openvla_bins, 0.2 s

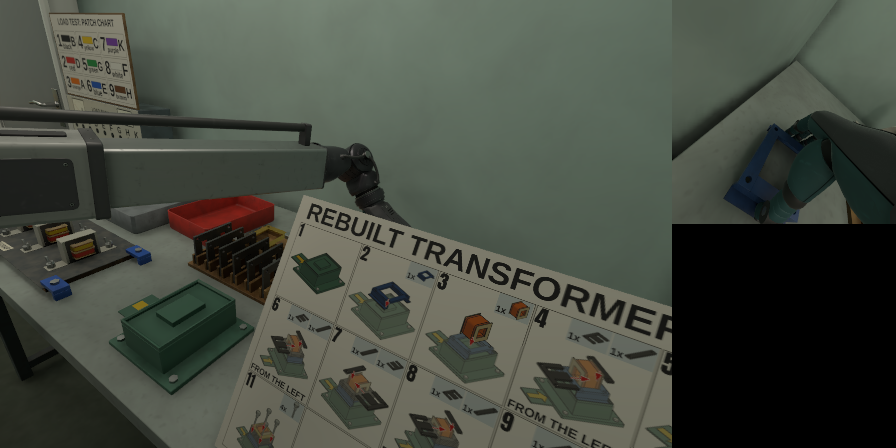R 122 80 761, -8 90 43, 85 29 -45, 93, tips 15 -9 121, 21 102 119, 4 99 123, -12 101 120, -29 97 101. Base. Camera 402, 8 -90 -42

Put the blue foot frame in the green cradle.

128 128 128 128 128 128 255 128 128 128 128 126 128 128 129 128 128 129 128 128 128 127 128 128 128
